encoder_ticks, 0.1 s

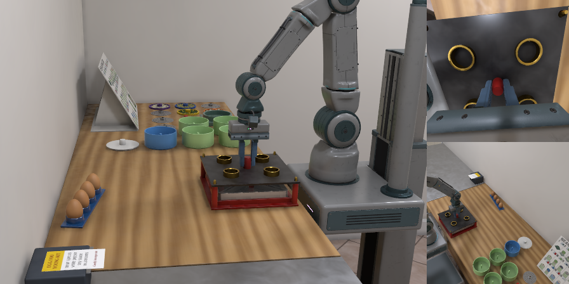R joints -3 -1 5 142 0 39 -82, 338 36 96, 0 0 -100, 100 0 0, 21. Torso joints 458. Base. Camera 672 1470 609, -15 -94 -30, -99 15 2
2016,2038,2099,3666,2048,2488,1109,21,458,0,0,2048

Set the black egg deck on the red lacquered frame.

2016,2038,2099,3666,2048,2487,1110,38,458,0,0,2048
